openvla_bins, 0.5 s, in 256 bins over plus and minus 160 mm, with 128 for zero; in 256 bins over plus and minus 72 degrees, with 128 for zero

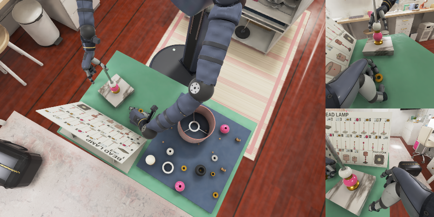R -339 -177 1114, 44 60 67, -64 73 -23, 59, tips 15 -4 125, 15 97 125, 6 43 75, -10 41 66, -22 39 59. L -114 14 1130, 19 -19 96, 92 37 -11, 22, tips 17 -21 106, 17 -73 107, 6 -43 74, -10 -40 66, -21 -39 60. Base. Camera 1081, 0 -30 -95

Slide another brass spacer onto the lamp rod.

128 128 128 128 128 128 157 128 128 128 128 128 128 128 128 128 128 128 128 128 128 128 127 128 128 128 128 128 34 128 124 128 128 136 128 128 128 128 128 128 128 128 128 128 128 128 128
